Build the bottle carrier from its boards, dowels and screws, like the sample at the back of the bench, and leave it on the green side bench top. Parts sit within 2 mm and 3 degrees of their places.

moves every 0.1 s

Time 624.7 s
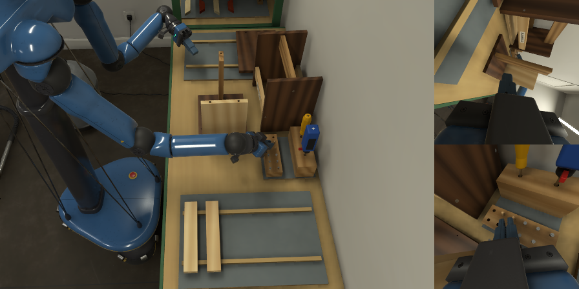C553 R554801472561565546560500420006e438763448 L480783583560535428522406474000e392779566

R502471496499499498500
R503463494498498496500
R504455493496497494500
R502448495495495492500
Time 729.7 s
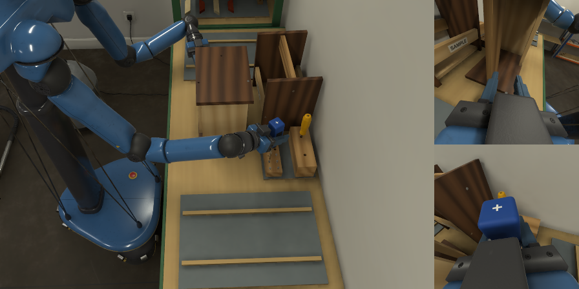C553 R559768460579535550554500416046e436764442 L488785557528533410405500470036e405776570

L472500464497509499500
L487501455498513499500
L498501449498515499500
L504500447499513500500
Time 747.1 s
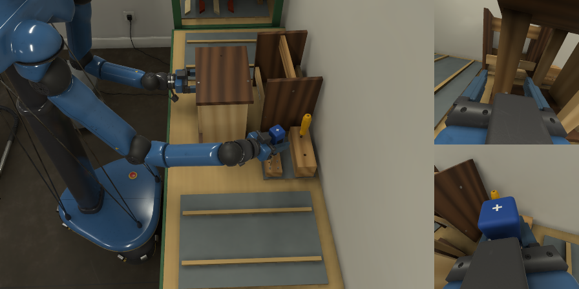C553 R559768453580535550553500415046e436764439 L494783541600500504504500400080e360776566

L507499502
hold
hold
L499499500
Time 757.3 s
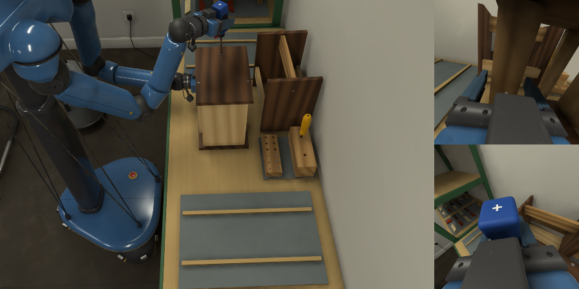C553 R511711543564532570574499433046e436758479 L509783541600499505505500400080e374779560

hold
hold
L502501500500500500460
L502501499500500500460
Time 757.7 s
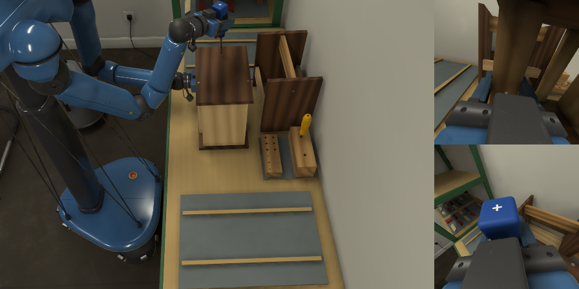C553 R511711543564532570574498433046e436758479 L509783541600500505505500400058e374779560

L502501499500500500490
L502501500500500500490
R504514500 L502501500500500500490
hold
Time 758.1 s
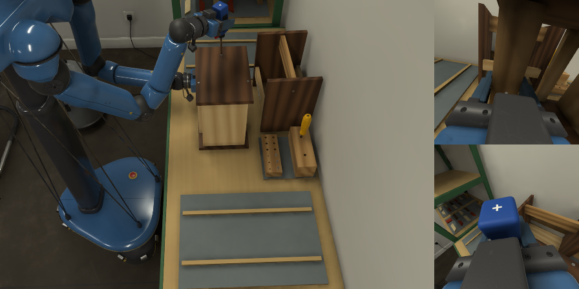C553 R512711543564532570574499433046e436758479 L509783541600500505505500400058e374779560

R503514501
R503515501
hold
hold
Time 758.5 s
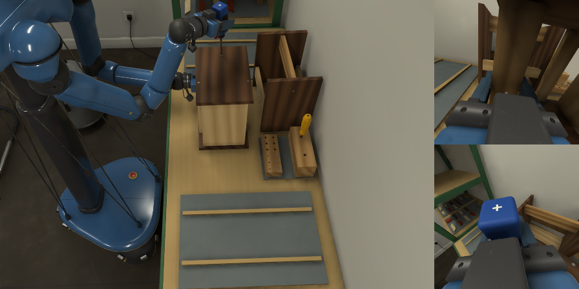C553 R511712543564532570574498433046e436759479 L509783541600500505505500400058e374779560

R504515500
hold
R504515500
R504515501
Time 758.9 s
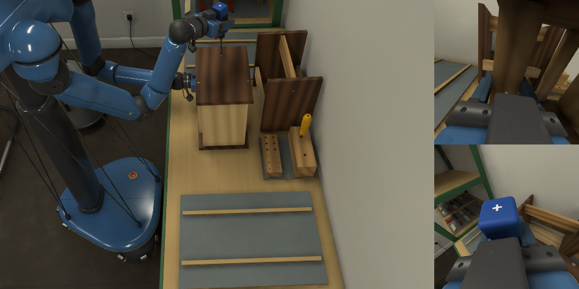C553 R511712543564532570574499433046e436759479 L509783541600500504504500400058e374779560

R504516501
hold
hold
R504516500
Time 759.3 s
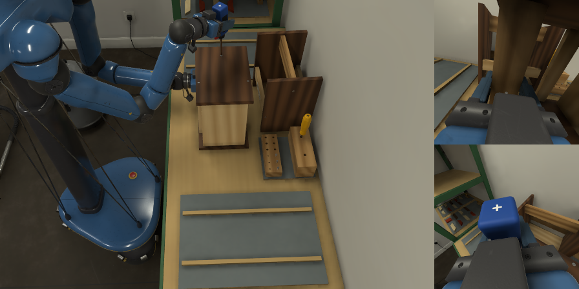C553 R511712543564532570574498433046e435759479 L509783541600500504504500400058e374779560

hold
R504516500
R504516501
R504516501
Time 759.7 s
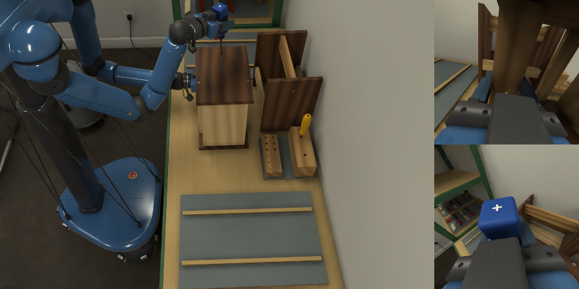C553 R511712543564532570574498433046e435759479 L509783542600500504504500400058e374779560

hold
R504517500
hold
hold
R505518500
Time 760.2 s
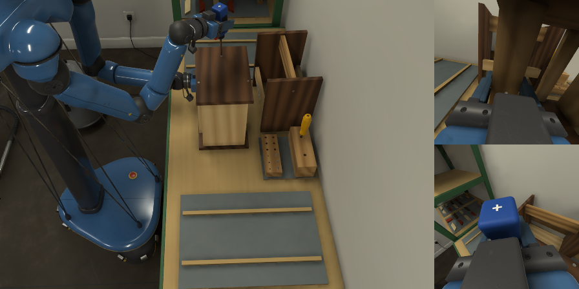C553 R511712543563532571575498434046e435759478 L509783542600500504504500400058e374779560

hold
R505519500
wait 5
L502501499
hold
hold
R505516500
R505512500
R505506500
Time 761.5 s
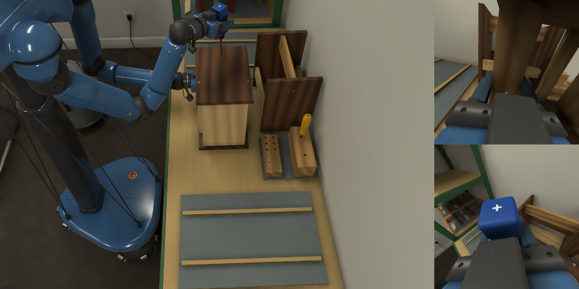C553 R511712544563532571575498434046e435759479 L509783542600500504504500400058e374779560

R505497500
R504486498499502501500
R505477495499501499500
R511476487497501495500
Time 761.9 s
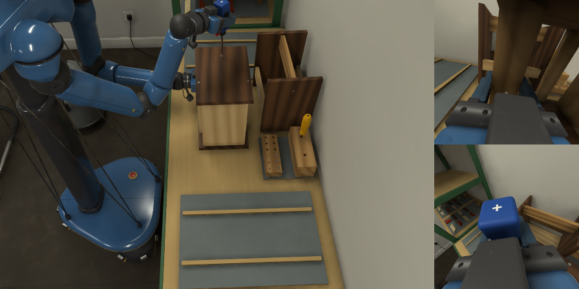C553 R513707543564534568573498432046e439755481 L509783542600500504504500400058e374779560

R519482478495501490500
R527492467493501487500
R533502459492501486500
R534512454492500487500
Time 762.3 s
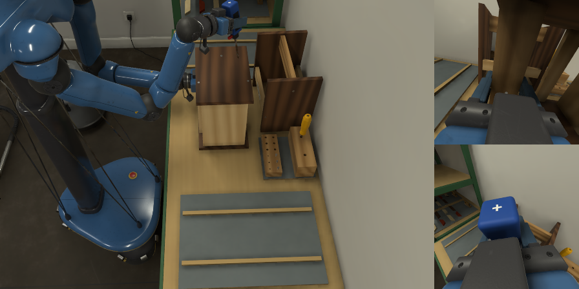C553 R522703532570530565571482432046e444754475 L509783542600500504504500400058e374779560

R533519453492498490500
R531525453494498494500
R528528454496498498500
R526532456498498501500
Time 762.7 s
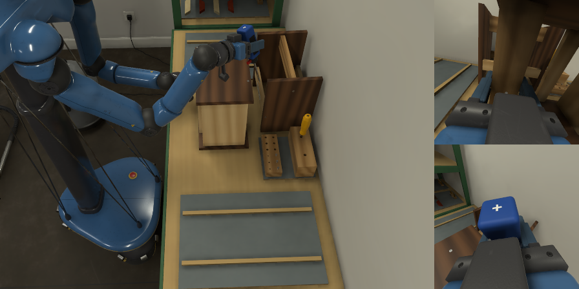C553 R536712512572527564569466436046e444758461 L509783542600500504504500400058e374779560

R525533456501499503500
R525535456503500504500
R525535456505502505500
R524535457506504507500
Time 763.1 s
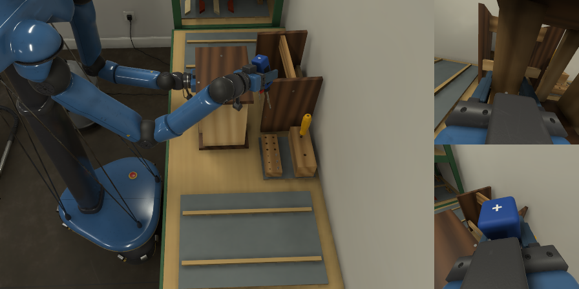C553 R548729491570529565571472436046e443759451 L509783542600499504504500400058e374779560

R524535457506506507500
R524536456506507507500
R523538456507509508500
R522538457506511508500
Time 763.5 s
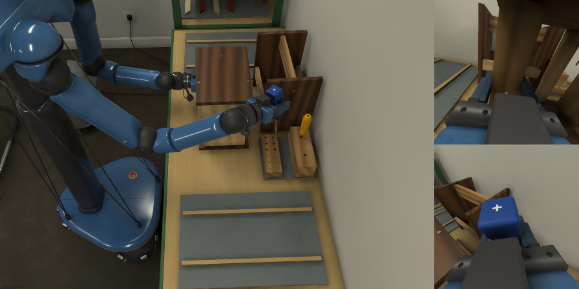C553 R558745472573530561567487427046e443759443 L509783542600499504504500400058e374779560

R520539459505511507500
R517537464504510506500
R513534470503509505500
R508527480502506504500
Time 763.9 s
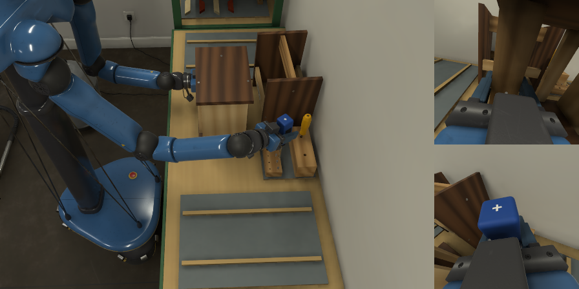C553 R566761456579533552556498417046e443759439 L509783542600499504504500400058e374779560

R504520490501504502500
R502512496500502501500
R501507499
hold
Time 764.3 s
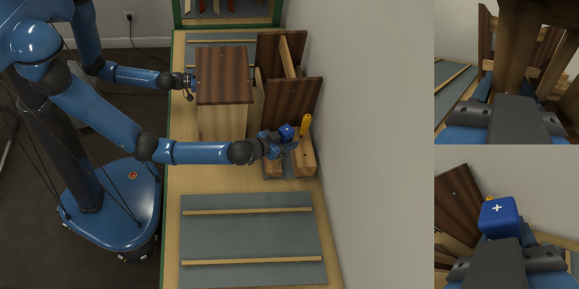C553 R567767453580534550553500415046e443759438 L509783542600499504504500400058e374779560

R500501500
hold
hold
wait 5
R501500499
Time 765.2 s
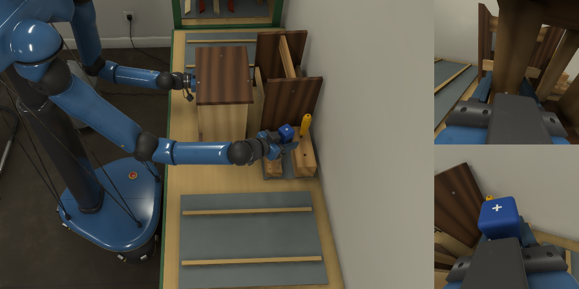C553 R567768453580535550553500415046e443759438 L509783542600499504504500400058e374779560

hold
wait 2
L502499499501500500500
L502496499503500500500
L502489499506500500500
